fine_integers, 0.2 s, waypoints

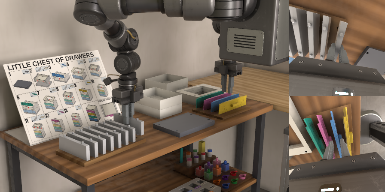R 371 -268 871, 0 0 -100, -100 6 0, 21. L 455 244 849, 0 0 -100, 0 -100 0, 13. Camera -587 1286 1361, 65 -71 -28, -74 -68 0
37087,-26843,87081,21547,-22855,-3,2116,45538,24398,84916,31409,-65,18,1276

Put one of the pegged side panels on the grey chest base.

37039,-26917,87059,21513,-22891,9,2116,43220,15755,86673,31411,-85,-3,0
